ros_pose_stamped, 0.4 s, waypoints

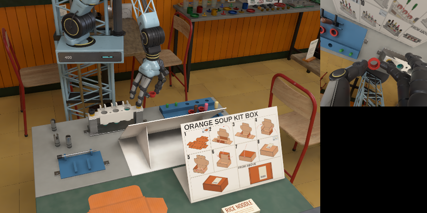R 462 365 973, -1 1 -100, 56 -83 -1, 30, tips 0 -27 176, 30 94 176, 0 26 178, -30 94 176. Base. Camera 1815 248 1786, -83 10 -55, 9 100 3
pose: {position: {x: 0.4618, y: 0.3654, z: 0.9725}, orientation: {x: -0.957, y: -0.291, z: 0.001, w: 0.007}}
gripper: {position: 0.0304}
thumb: {thumb_x: 0.0000, thumb_y: -0.0273, thumb_z: 0.1756}
index: {index_x: 0.0303, index_y: 0.0942, index_z: 0.1759}
middle: {middle_x: 0.0000, middle_y: 0.0264, middle_z: 0.1780}
ring: {ring_x: -0.0303, ring_y: 0.0944, ring_z: 0.1764}
base: {forward: 0.0000, left: 0.0000, turn_left: 0.000}

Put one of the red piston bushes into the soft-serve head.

pose: {position: {x: 0.4844, y: 0.2726, z: 0.9675}, orientation: {x: -0.979, y: -0.204, z: 0.002, w: 0.002}}
gripper: {position: 0.0155}
thumb: {thumb_x: 0.0000, thumb_y: -0.0198, thumb_z: 0.1737}
middle: {middle_x: 0.0000, middle_y: 0.0145, middle_z: 0.1750}
ring: {ring_x: -0.0303, ring_y: 0.0940, ring_z: 0.1766}
base: {forward: 0.0001, left: 0.0000, turn_left: 0.000}
